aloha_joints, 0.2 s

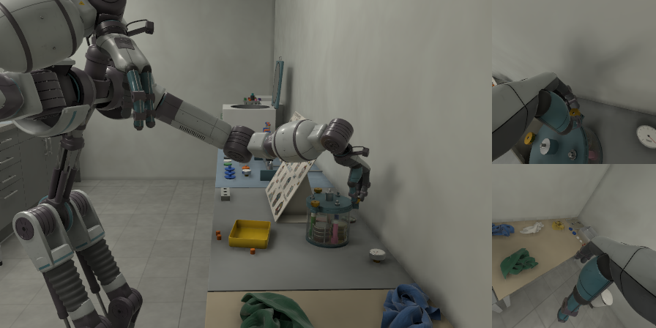R joints 126 81 -72 139 80 -115 90, 459 -387 1298, -1 1 -100, 75 -66 -1, 119, tips 21 -14 152, 30 130 154, 6 130 155. L joints 78 22 -46 72 13 -107 88, 892 262 966, 0 0 -100, -40 -92 0, 16, tips 25 -41 152, 33 -77 154, 8 -77 153. Torso joints 505. Base. Camera 954 -1176 1417, -29 93 -24, 95 30 1
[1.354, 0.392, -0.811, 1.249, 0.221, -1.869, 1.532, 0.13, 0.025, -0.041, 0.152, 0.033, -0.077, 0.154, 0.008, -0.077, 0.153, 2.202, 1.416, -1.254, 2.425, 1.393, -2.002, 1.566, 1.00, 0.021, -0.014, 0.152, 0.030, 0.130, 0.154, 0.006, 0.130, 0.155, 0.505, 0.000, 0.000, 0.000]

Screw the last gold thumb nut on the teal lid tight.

[1.332, 0.443, -0.814, 1.319, 0.263, -1.775, 1.403, 0.00, 0.024, -0.070, 0.141, 0.031, -0.063, 0.149, 0.008, -0.067, 0.148, 2.202, 1.413, -1.255, 2.424, 1.391, -2.003, 1.567, 1.00, 0.021, -0.014, 0.152, 0.030, 0.130, 0.154, 0.006, 0.130, 0.155, 0.505, 0.000, 0.000, 0.000]
